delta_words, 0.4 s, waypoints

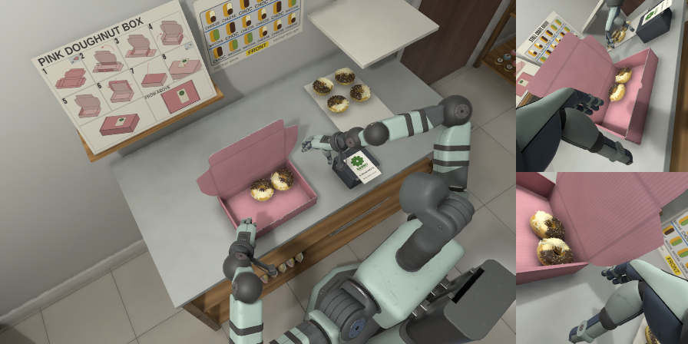R 133 1073 682, -9 99 6, -85 -11 51, 81, tips 12 -12 102, 17 88 105, 3 92 104, -11 92 101. L -86 1024 366, 1 98 18, -8 18 -98, 79, tips 13 7 104, 18 -84 106, 3 -85 106, -11 -86 102. Base. Camera 1987, -6 86 50, 100 7 0

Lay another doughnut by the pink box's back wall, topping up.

R right 76 down 2 away 146 tipaway 5 cw 25 tipleft 3t501499500i500503498m500500500r500500500 L right 0 close 1t500500500i500498500m500500500r500500500 B500500500
